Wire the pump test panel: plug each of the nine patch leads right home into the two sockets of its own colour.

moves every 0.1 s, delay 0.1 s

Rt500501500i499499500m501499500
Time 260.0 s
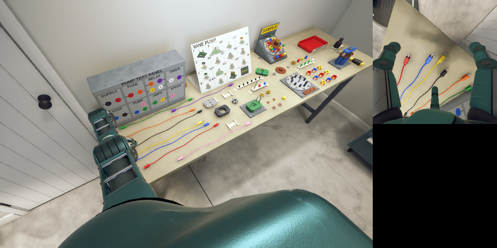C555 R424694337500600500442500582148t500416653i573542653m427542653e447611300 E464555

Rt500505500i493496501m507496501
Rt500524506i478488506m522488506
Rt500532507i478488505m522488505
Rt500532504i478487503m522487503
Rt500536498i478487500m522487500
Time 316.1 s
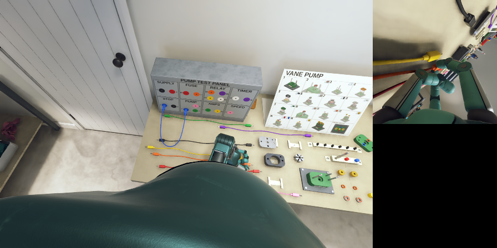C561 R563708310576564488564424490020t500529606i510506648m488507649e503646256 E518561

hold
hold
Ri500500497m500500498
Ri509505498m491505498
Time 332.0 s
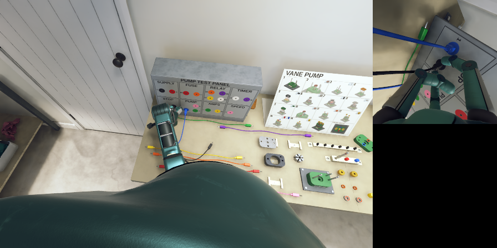C561 R478690375514560579511420559035t500529606i521512652m479512652e489640276 E518561

hold
R499498497
R500495493
R503491487499501500500
R508488481499503500500
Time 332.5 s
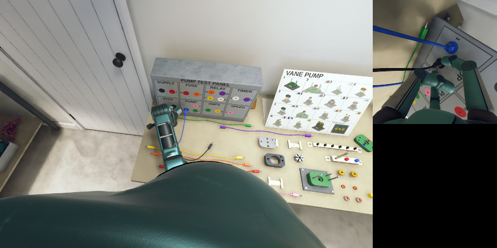C561 R478689373514560579511420559035t500529607i521512653m479512652e489641275 E518561

R516489475499506500500
R524493470499508500500
R531501468499509500500
R536508467499510500500
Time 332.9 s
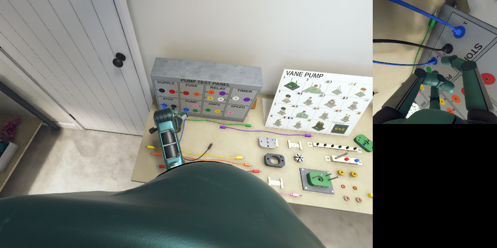C561 R485685362520562576516421559035t500529607i521512653m479512652e492644267 E518561

R538513466499511500500
R539516466499511500500
R539517467499512500500
R539516467499512500500
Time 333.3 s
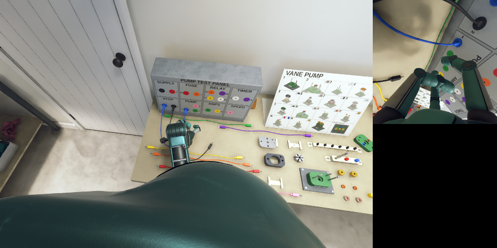C561 R501691348531563571525422558035t500529607i521512653m479512652e496646254 E518561

R538515468499511500500
R536514469499509500500
R530513474499507500500
R522512481499505500500
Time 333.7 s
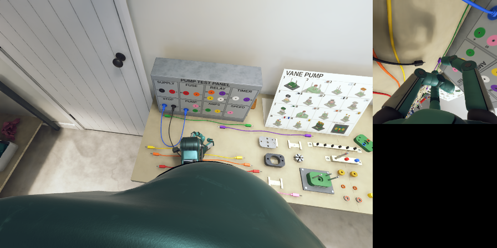C561 R517697335541564565534423554035t500529607i521512653m479512652e497647242 E518561

R514510489499504500500
R507509494
R502507498
R500504500
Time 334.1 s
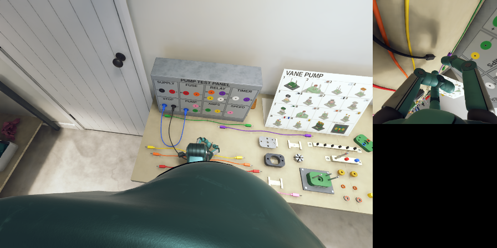C561 R522701330543565563537424554035t500529607i521512653m479512652e497647238 E518561

R500501501
hold
hold
R500503500
R500505500
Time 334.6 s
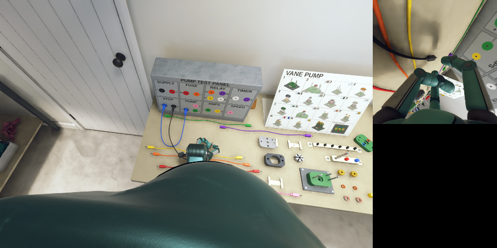C561 R522701330543565563536424554035t500529607i521512653m479512652e497647238 E518561

R500509500501501500500
R500511501
R500512500
R500510501
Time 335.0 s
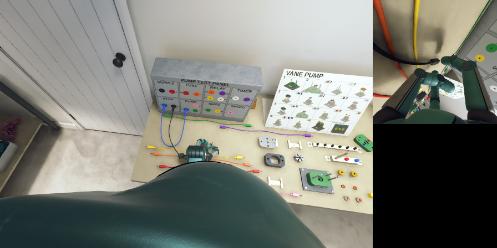C561 R522705331544564563537423552035t500529607i521512653m479512652e497647238 E518561

R500508500
R500506500
hold
hold
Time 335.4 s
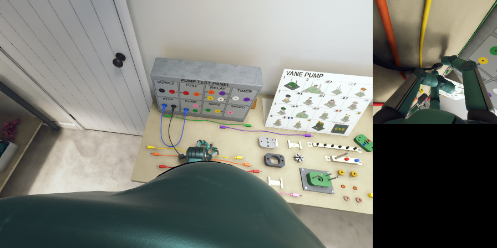C561 R522708331544564563537423553035t500530606i521512653m479512652e497647239 E518561

hold
hold
hold
hold
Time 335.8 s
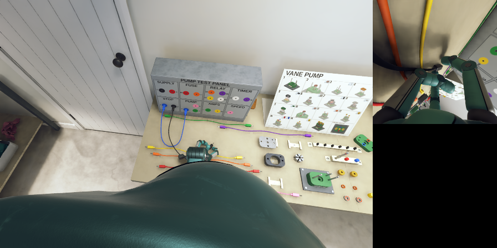C561 R522709331544564563537423553035t500530606i521512653m479512652e497647239 E518561

Ri491495501m509495501
Ri482489490m518490490
Ri481489490m518489490
Ri482490488m518490488
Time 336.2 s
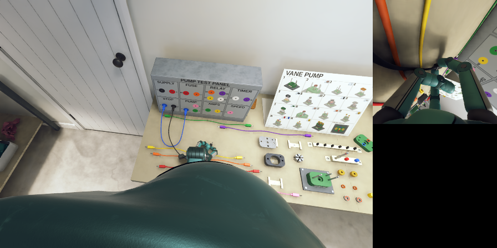C561 R522708331544564563537423552022t500529607i512507650m488507650e497647239 E518561

Ri483490488m517490488
hold
hold
Rt500500498
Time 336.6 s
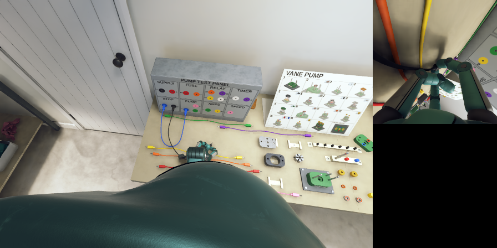C561 R522708331544564563537423552020t500529607i511507649m489507649e497647239 E518561

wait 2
R500497500
R498493501
R493485505500498500500
R487480508500497499500
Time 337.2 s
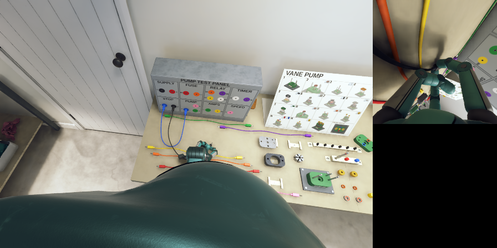C561 R522707331544564563537423553020t500529605i511506649m489507649e497647239 E518561

R479475514501495499500
R472473518501494500500
R467471521500492500500
R464471523500491500500
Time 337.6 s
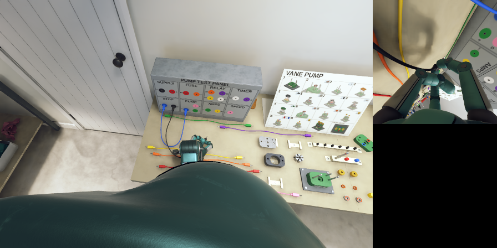C561 R513698336540564566533423554020t500529605i511506649m489507649e497647241 E518561

R463472524500491500500
R463472524501491500500
R463472524501491500500
R462472523500491500500
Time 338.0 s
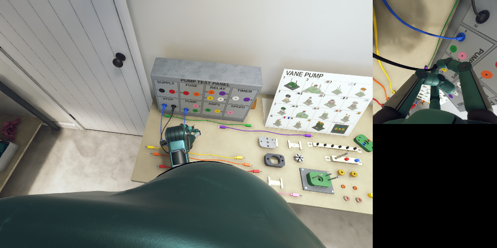C561 R498686346532563571526423558020t500529605i511506649m489507649e496647251 E518561

R462472523500491500500
R463472523500491500500
R463472524501491500500
R464473524501492500500
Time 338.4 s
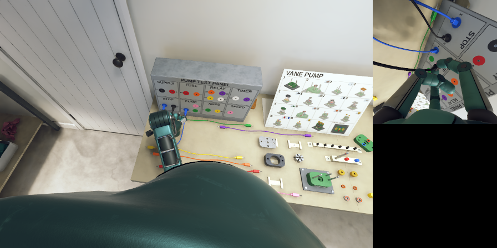C561 R483674355523563574518422560020t500529605i511506649m489507649e491645263 E518561

R467475522500492500500
R472478520500493500500
R480484517500495501500
R487490514500496501500
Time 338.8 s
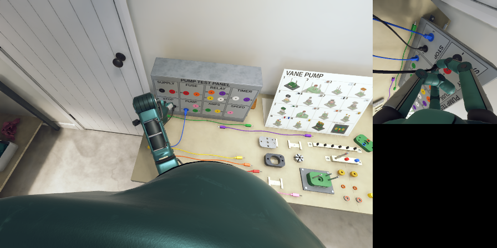C561 R469664365515562577511422561020t500529605i511506649m489507649e485640275 E518561

R494495511
R499498508
R501499506
R501500504
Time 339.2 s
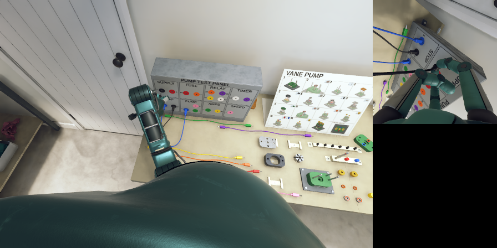C561 R465661370512562577509422562020t500529605i511506649m489507649e483638280 E518561

hold
hold
hold
hold
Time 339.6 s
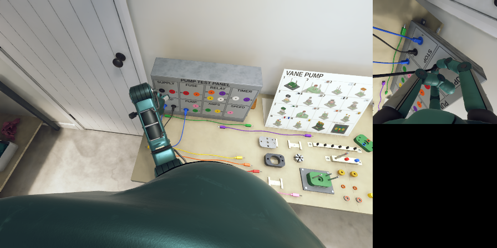C561 R465661371512562577509422562020t500529605i511506649m489507649e483637281 E518561

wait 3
R500500501
R501501502
R501501503500501499500
R501501503
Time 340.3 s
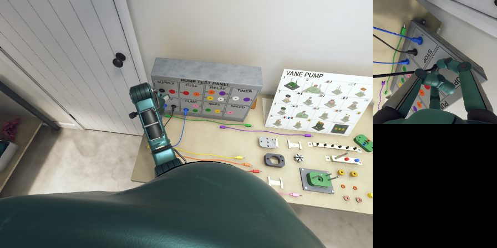C561 R466661371512562577509422562020t500529605i511506649m489507649e483637281 E518561

R500500504
R500500505
R501499506
R501500506
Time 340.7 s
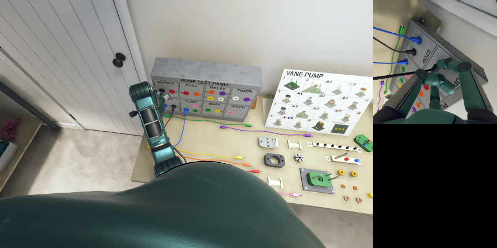C561 R466661373513562577509422562020t500529605i511506649m489507649e482636282 E518561

R501500506
R501500506
R501499507
R501500508
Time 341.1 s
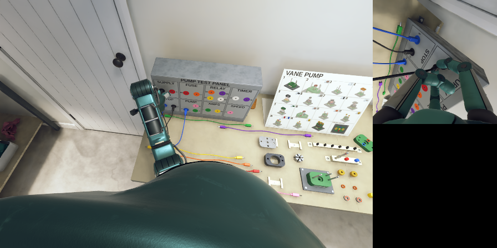C561 R466661375513563577509422562020t500529605i511506649m489507649e482635284 E518561

R502500509
R502501510
R502500510
R502500512
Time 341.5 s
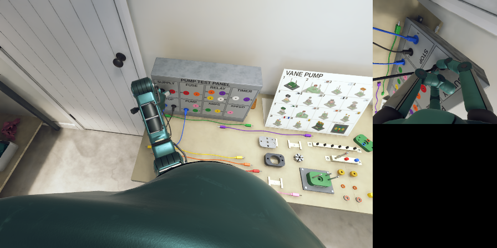C561 R466662377513563577509422562020t500529605i511506648m489507648e482635286 E518561

R502500514
R502500516
R503500517
R503500516
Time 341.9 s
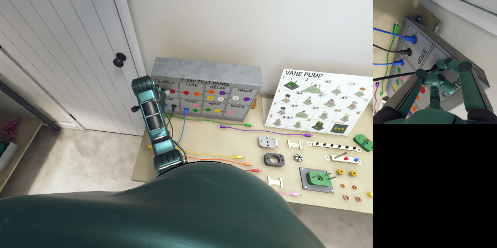C560 R467662379513563577509422562020t500529605i511506648m489507648e482634289 E518561

R501501503500500500500
Rt500500501
Rt500500502
hold
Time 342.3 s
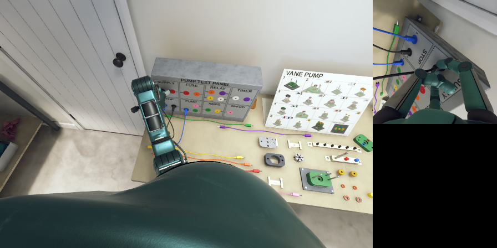C561 R467662378513563576509423563020t500529605i511506648m489507648e482634287 E518561

hold
hold
R501500501501500501500
R501500498
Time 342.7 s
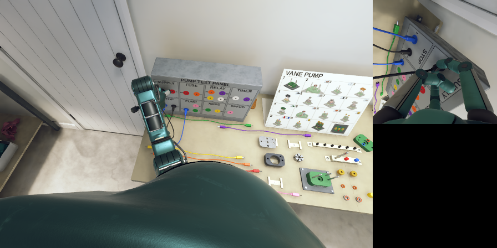C561 R467662378513563577509422562020t500529607i511506648m489507648e482634287 E518561

R501500498
hold
hold
Ri509505498m491505498
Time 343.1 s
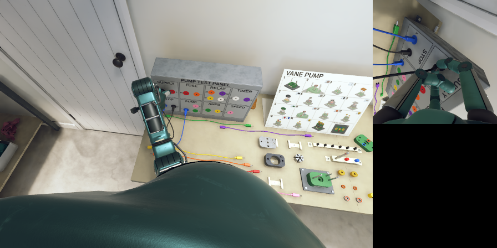C561 R466661377512562577509422562021t500529607i511507648m489507648e482635285 E518561

hold
Ri509505498m491505498
Ri511506501m490506501
Ri504502504m496502504
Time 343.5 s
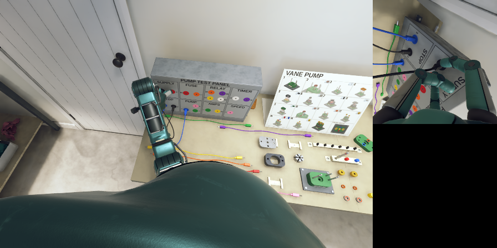C561 R467661377512562577509422562033t500529607i520511646m480511646e482635285 E518561

Rt500500498i499499504m501499504
Rm504498503
Ri497498503m502499503
Rm501499502
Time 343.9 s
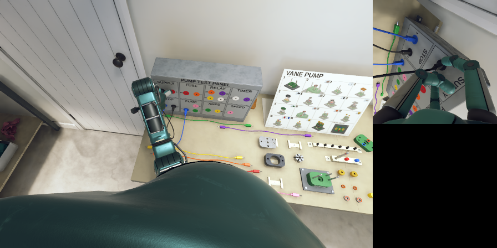C561 R467661377512562577509422562035t500529605i521512650m479512651e482635285 E518561

hold
Rt500500501
Rt500500502
hold
R499498497
R499495492
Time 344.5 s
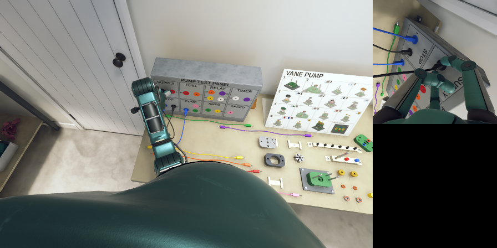C561 R467661377512562577509422562034t500529607i520512653m480512652e482635285 E518561

R500494483502499500500
R502494474503497499500
R507498466504494499500
R514502462505491500500
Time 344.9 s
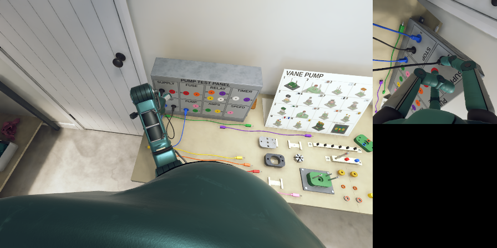C561 R467659369510560579507420560034t500529607i520512653m480512652e483638280 E518561

R525509465505488500500
R535513471504486500500
R545517480501485500500
R551520488499485500500
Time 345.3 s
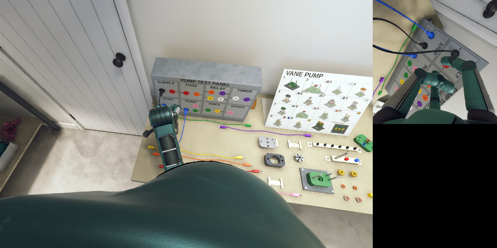C561 R477663356495555583497417555034t500529607i520512653m480512652e492645262 E518561

R553523493498485499500
R552526494499485499500
R549530494499486499500
R548533494498487499500
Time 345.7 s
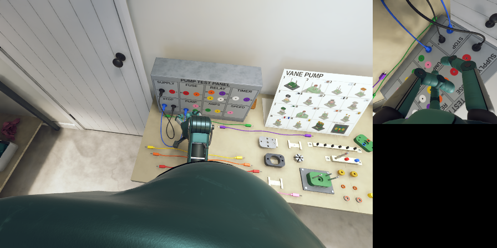C561 R498673352478557579485418555034t500529607i520512653m480512652e498646254 E518561

R547534496498487499500
R547534499499487499500
R547531504498487499500
R548527508497486498500
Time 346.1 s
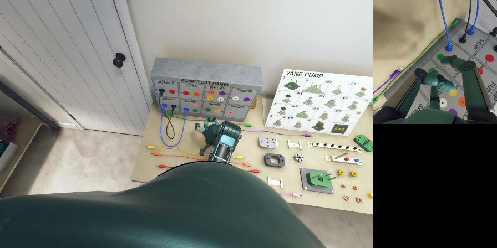C561 R517687350464558573474419552034t500529607i520512653m480512652e504646258 E518561

R549523514497485497500
R547519517497485497500
R540516516497487497500
R531514512497490498500
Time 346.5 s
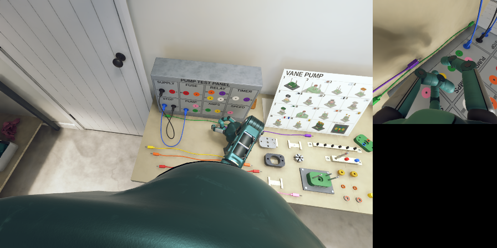C561 R537696356451562562461421548034t500529607i520512653m480512652e518639273 E518561

R518513507498494498500
R509510504
R502508501
R501504500
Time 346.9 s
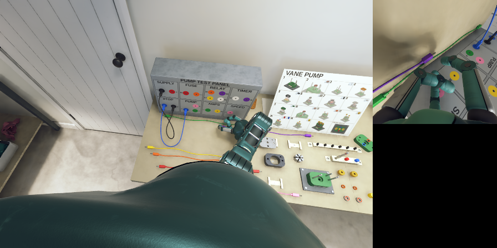C561 R544701358447564556456423546034t500529607i520512653m480512652e528631283 E518561

hold
hold
hold
R499503500499499500500
R499505500
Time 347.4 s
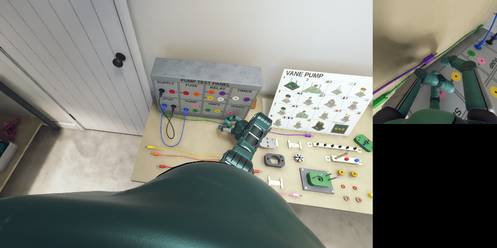C561 R544701358448564556456423546034t500529607i520512653m480512652e528630284 E518561

R500508501500498500500
R500511500500498500500
R500512500
R500511500
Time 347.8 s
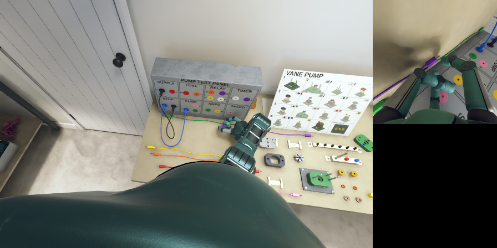C561 R544705358446564555455423546034t500529607i520512653m480512652e530628287 E518561

R500508500
R500506500
hold
hold
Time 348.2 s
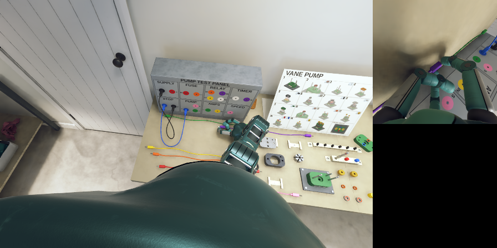C561 R544708358446564555455423546034t500529607i520512653m480512652e532625289 E518561

hold
hold
Ri491495500m509495500
Ri482489490m518490490
Ri482489490m518489490
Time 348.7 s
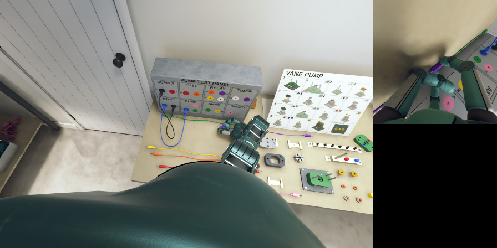C561 R544708358446564555455423546028t500529607i517510653m484510652e532625289 E518561

Ri482490489m518490489
Ri482490488m517490488
hold
hold
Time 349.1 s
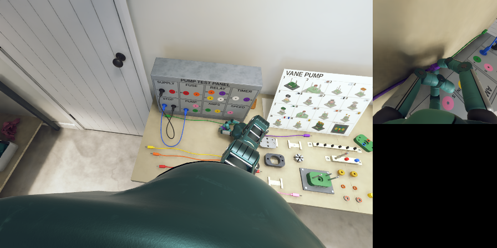C561 R544708358446564555455423546021t500529607i513507650m490506648e532625289 E518561

Rt500500499
Rt500500498
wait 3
R499497500
R498492500
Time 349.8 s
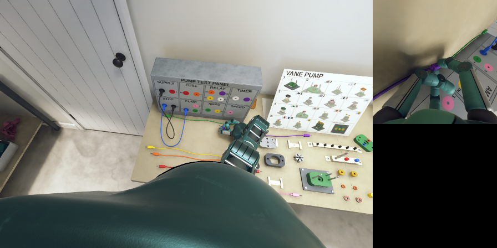C561 R544708358446564555455423546020t500529605i513507650m490506648e532625289 E518561

R495484500
R491475499501500501500
R484466498502500502500
R478459498503500503500
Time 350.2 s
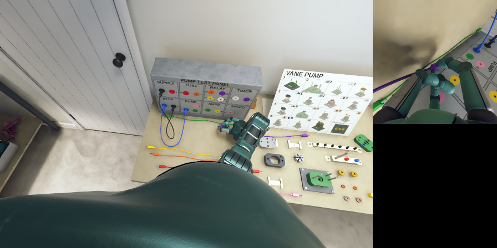C561 R541701358446564555455423546020t500529605i513507650m490506648e528630284 E518561

R474455498504500505500
R474453499505500506500
R477451500506499507500
R480450502507499508500
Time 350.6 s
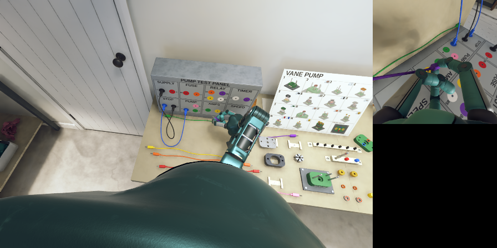C561 R531682357443558559460418541020t500529605i513507650m490506648e520637277 E518561

R484449504509499509500
R488448505510499510500
R491447506510499510500
R492447508510499510500
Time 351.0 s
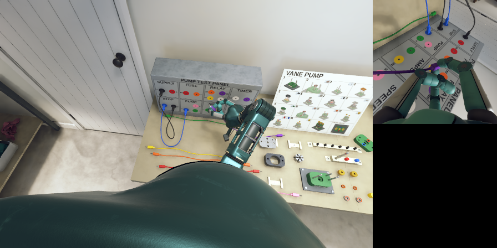C561 R524660359436543564470410530020t500529605i513507650m490506648e519638275 E518561

R494448511510501511500
R497449513511502511500
R501449515512504511500
R504450514512505512500
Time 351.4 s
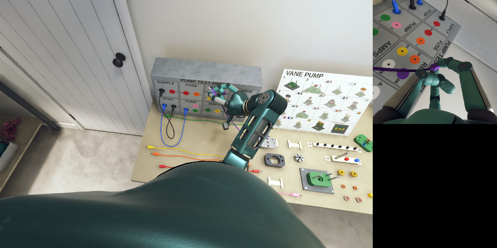C561 R522638364433523571484403517020t500529605i513507650m490506648e522636278 E518561

R508450511512506511500
R510450508512507510500
R513451504511508509500
R515452500511509509500
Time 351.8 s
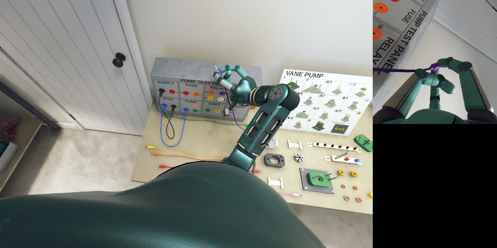C561 R526617368438501579499400501020t500529605i513507650m490506648e526634279 E518561

R517452496510511507500
R517453493509513506500
R519455488509513505500
R520460483509512505500
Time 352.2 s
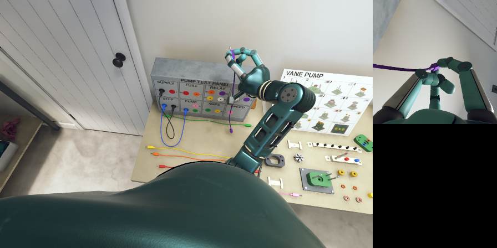C561 R533597367453485587507401487020t500529605i513507650m490506648e529633279 E518561

R522468478509512504500
R524479474508511504500
R525489469508510503500
R525497465507509502500
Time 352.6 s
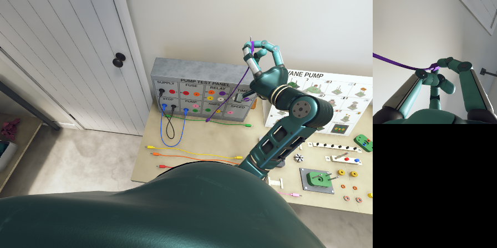C561 R543585357469472591510404474020t500529605i513508650m490506648e531634274 E518561

R525501462507509502500
R524503459507508502500
R523503458507508501500
R522503459506508501500
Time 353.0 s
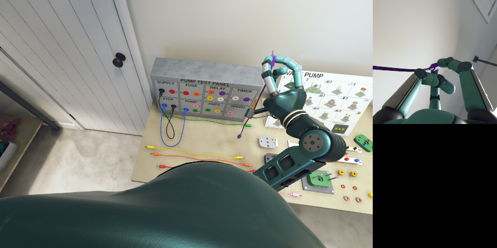C561 R553585341481463591508407464020t500529605i513508650m490506648e529639262 E518561

R521503461506508501500
R519503464507508501500
R516502467506508501500
R515502471505507500500
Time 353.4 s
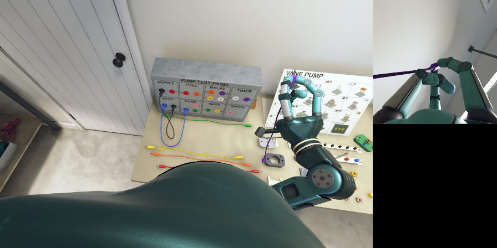C561 R562586325492455589504411455020t500529605i513508650m490506648e524642253 E518561

R513502475504505500500
R511501479503503500500
R509500483
R508500487
